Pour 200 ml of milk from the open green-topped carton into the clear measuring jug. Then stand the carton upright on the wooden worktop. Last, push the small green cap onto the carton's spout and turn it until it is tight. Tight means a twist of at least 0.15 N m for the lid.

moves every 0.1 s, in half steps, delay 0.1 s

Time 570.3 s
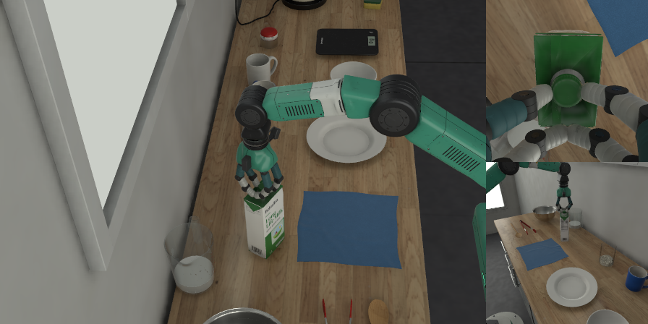C541 R489797563499600500583501445021t518482646i518519646m482506642r482494642e562724546

hold
R498502502500516500500t500516493i500475489m500489494r500511494
R496506504500534500500t501525488i500464481m500478487r500522487
R493508507500564498500t501528486i500461477m500475484r500525484
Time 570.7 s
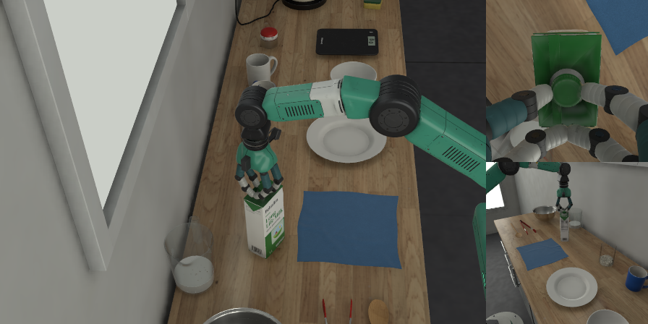C541 R488797564499600500579501439021t518482646i518519646m482506642r482494642e562724546

R491506511498586498500t500529485i500460476m500474483r500526483
R490506515498600500500
R492504517500602500500i500460477
R496504518500604500500
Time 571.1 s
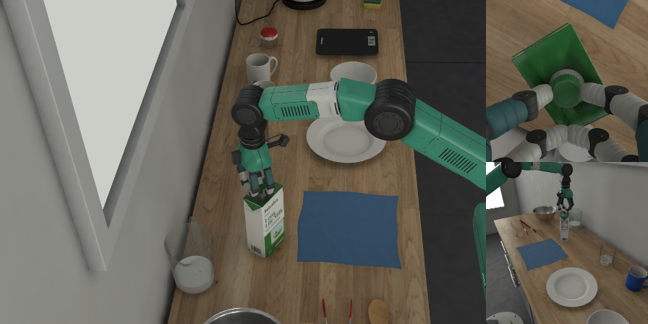C541 R487798566500600500533500406020t518482646i518518646m482505641r482495642e560728547

R498504518500604500500
R502504518498604500500
R506504517498604500500
R508506517500606500500
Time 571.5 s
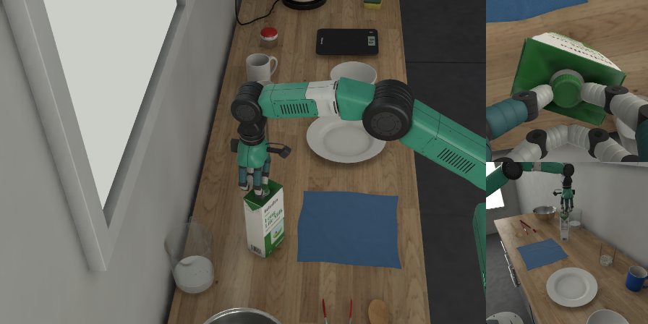C541 R487798569500600499463499407020t518482646i518518646m482505641r482495642e559729549

R511504515500604500500
R513504513500602500500
R515504512500604500500
R517504508500606500500
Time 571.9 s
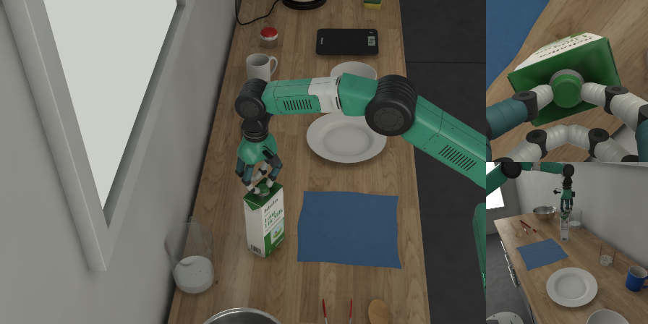C541 R489798572500600499412499453020t518482646i518518646m482505641r482495642e561727551

R518506504502604500500
R518506502502604500500
R518506498500604500500
R517506496500604500500
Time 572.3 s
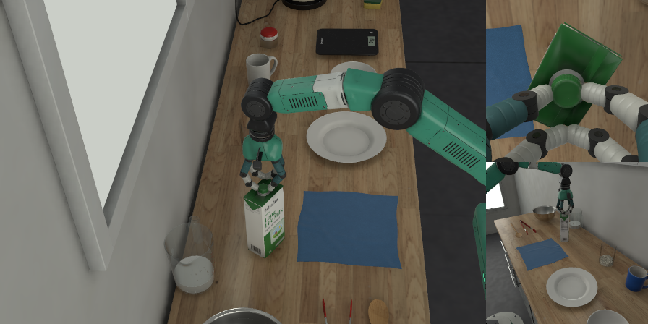C541 R492798572499600500403499523020t518482646i518518646m482505641r482495642e564723550

R515504493500604498500
R513504489500604498500
R511504487500596500500
R509504491500564500500
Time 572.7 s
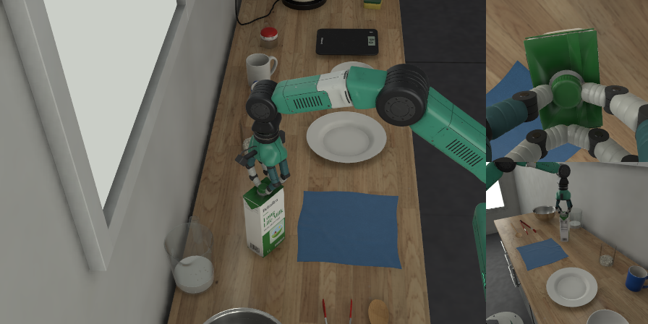C541 R495798571500600500442499581020t518483646i518518646m482505641r482495642e566720549

hold
hold
hold
R502506498500508498500
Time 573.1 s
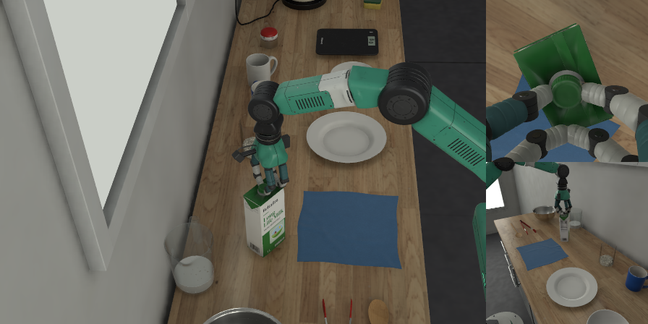C541 R496798570499600500458499591020t518483646i518518646m482505641r482495642e567719549

R503512494500524498500
R503516494500534500500
R503516492500538500500
R503518492500540498500
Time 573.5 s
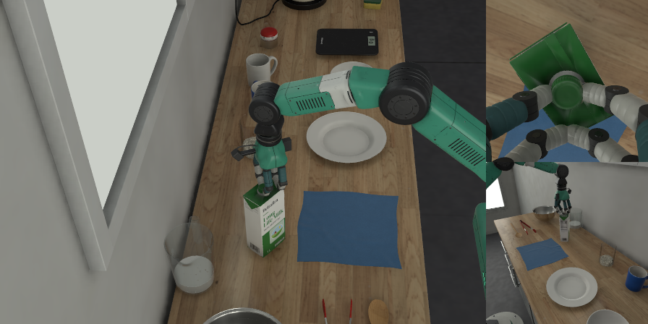C541 R496799569498600501474499597019t518483645i518518646m482505641r482495642e567718548

R501518492498540496500
R501518492498540496500
R501520492498540496500
R501520492500540496500
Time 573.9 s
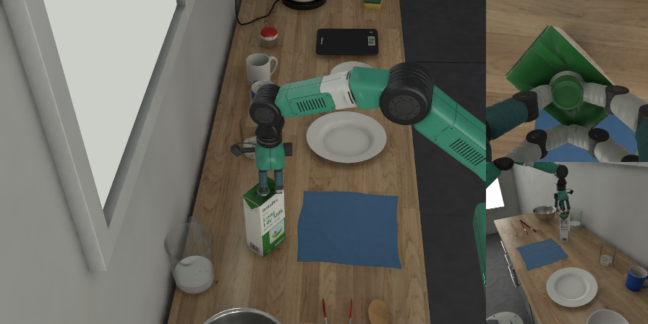C541 R496799568498600501502499600019t518483645i518519646m482505641r482495642e567718548

R501520492500540496500
R501520492498540496500
R499522492498540496500
R499522492498540496500
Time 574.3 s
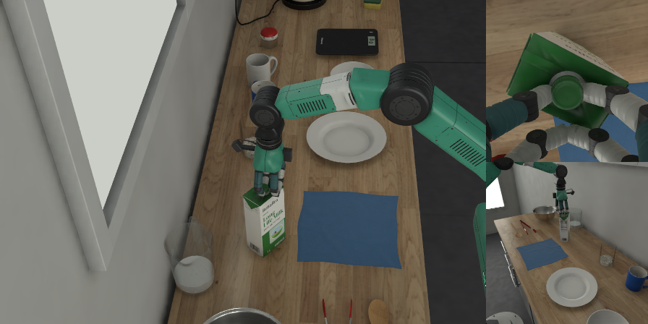C541 R496799567498600501530500595019t518483645i518518645m482505641r482495642e567718547

R499522492498540496500
R499522494498540496500
R497522494498540496500
R497522494498540496500
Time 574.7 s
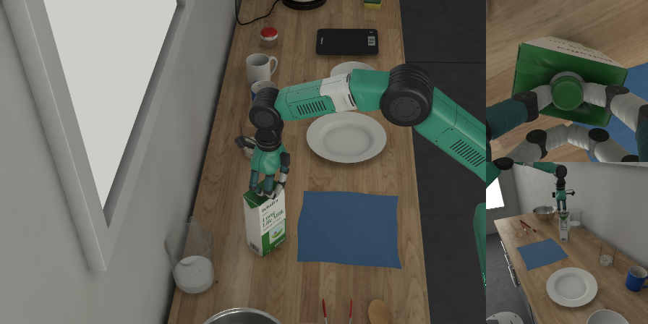C541 R495799565498600502555500584019t517483645i518518645m482505641r482495642e567718546

R497522494496540496500
R497522494496534496500
R496522496496526496500
R496522496498518496500
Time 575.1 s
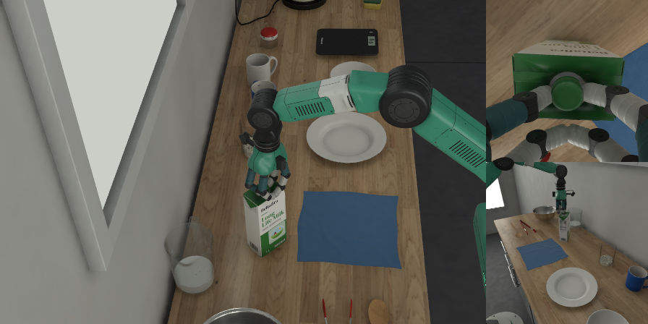C541 R494799565498600501574500568019t517483645i518518645m482505641r482495642e566719546

R498522498498514496500
R498522498496514496500
R496502500500500500500
hold
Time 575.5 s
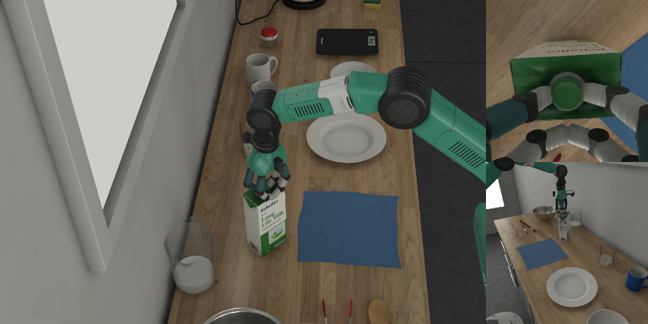C541 R494799564499600501580500560019t517483645i518519645m482505641r482495642e566719546

R498504500
hold
hold
R498500500500500500500
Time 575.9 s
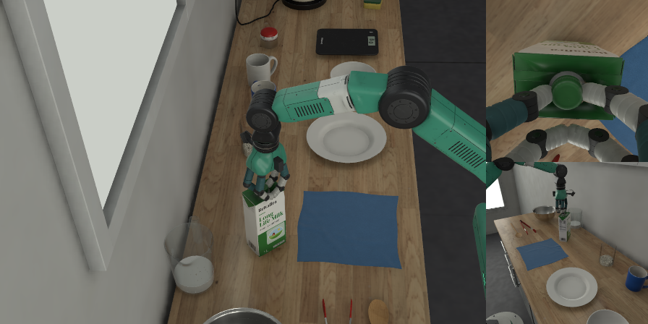C541 R494799564498600502578500563019t518483645i518518646m482505641r482495642e566719545

hold
hold
R500502500
Rt501527487i500461479m500475485r500524485
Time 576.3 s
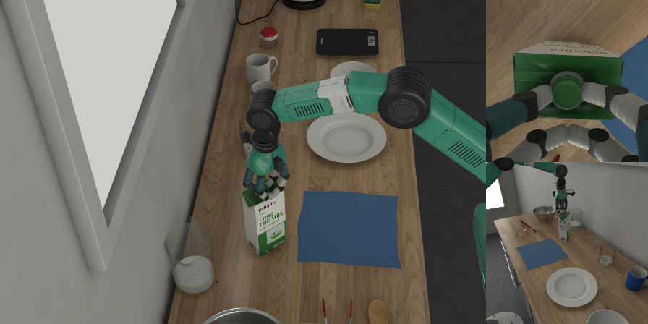C541 R494799564498600502578500563019t518483645i518518646m482505641r482495642e566719545

Rt500514495i500480492m500487494r500512494
R500504500t500499500i500500501m500501500r500499500
R500504500498498498500t500498500i500502500m500503500r500497500
Rt500496500i500504500m500506500r500495500
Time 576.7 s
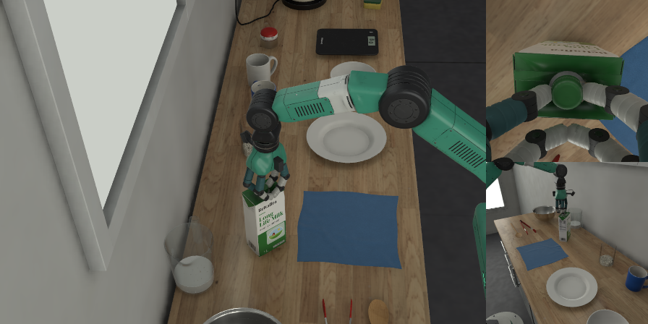C541 R494799564498600502578500563022t518481646i518520646m482506642r482494642e566719545

Rt500488500i500511500m500518502r500482502
Rt500477500i500522500m500527504r500473504
R500502500t500484501i500524500m500525504r500474504
Rt500492500i500521499m500517502
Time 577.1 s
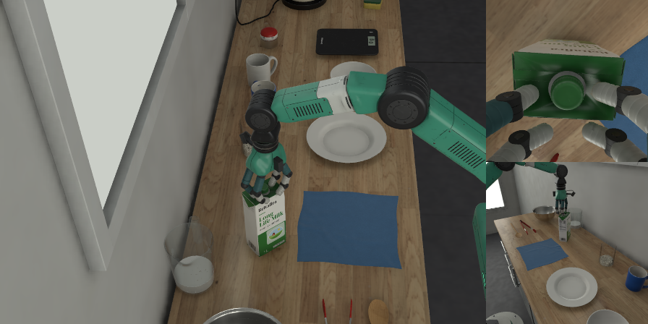C541 R494799564499600502577500563052t518465646i518533647m482525645r482475645e566719546

Ri500504500r500491501
Ri500496500r500497500
Ri500492501
Rr500499500
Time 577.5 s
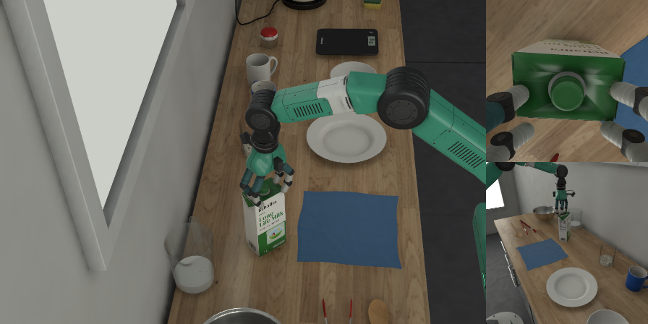C541 R494799564499600502577500563064t518462646i518542646m482537646r482463647e566719546

Rm500501500
hold
R500500500
R500498500
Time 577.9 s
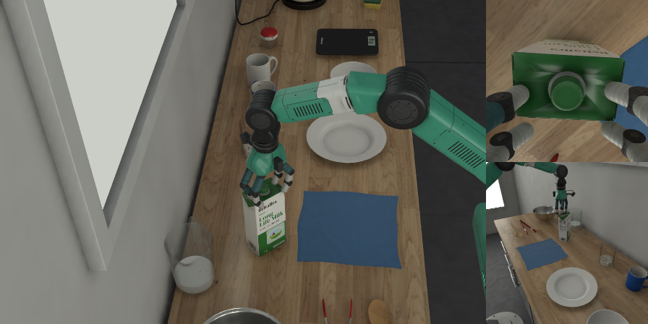C541 R494799564499600502577500563061t518462646i518539647m482538646r482462647e566719546

Ri500499500
R500496500
R500492500
R500484500
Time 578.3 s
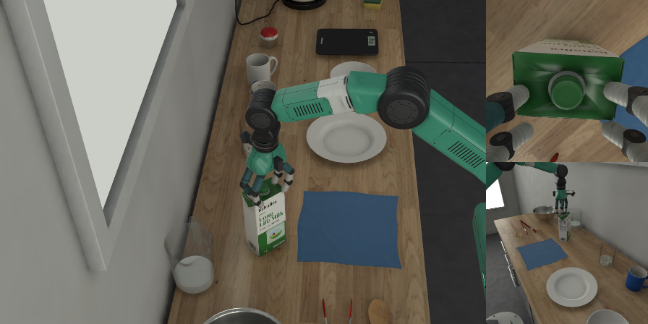C541 R494799564499600502577500563060t518462646i518538647m482538646r482462647e566719546

R502474500
R504462500
R510452499
R517442496
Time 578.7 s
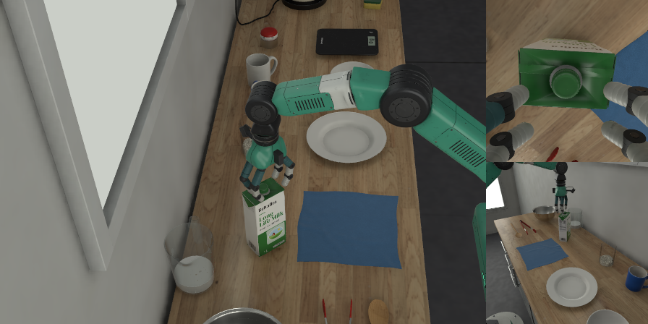C541 R494793564499600502577500563060t518462646i518538647m482538646r482462647e567718545

R525442494
R529450493
R523468494
R512484497
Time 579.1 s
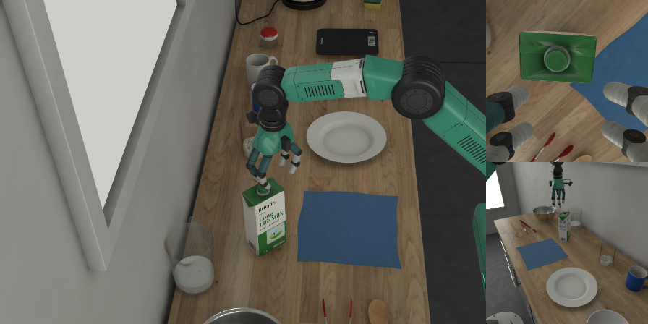C541 R499782563499600502577500563060t518462646i518538647m482538646r482462647e572712544

hold
hold
hold
hold
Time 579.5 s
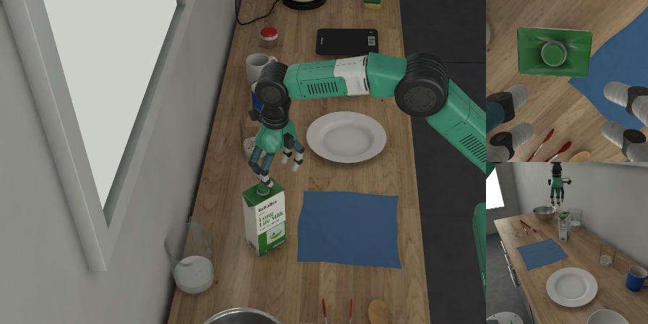C541 R500781563499600502577500563060t518462646i518538647m482538646r482462647e574710544

hold
hold
hold
hold
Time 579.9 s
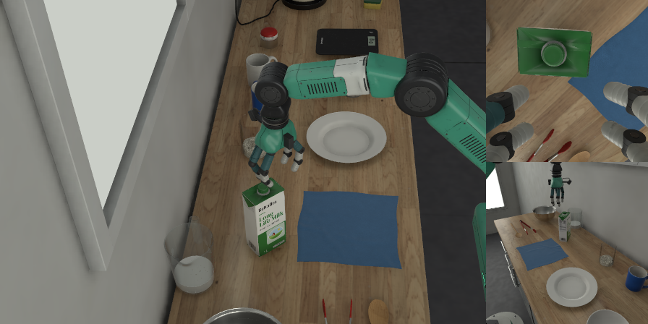C541 R500781563499600502577500563060t518462646i518538647m482538646r482462647e574710544

hold
hold
hold
hold
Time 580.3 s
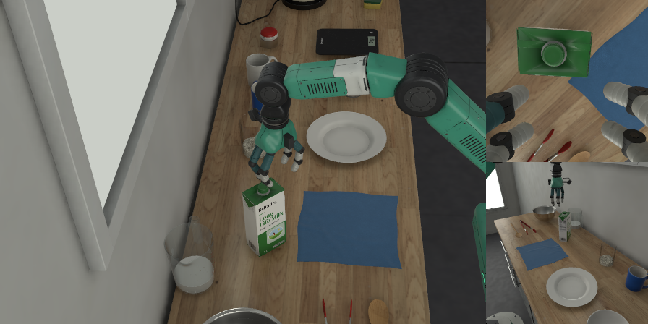C541 R500781563499600502577500563060t518462646i518538647m482538646r482462647e574710544

hold
hold
hold
hold
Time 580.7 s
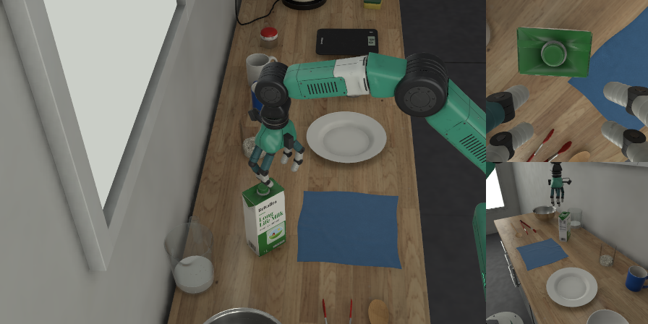C541 R500781563499600502577500563060t518462646i518538647m482538646r482462647e574710544

done
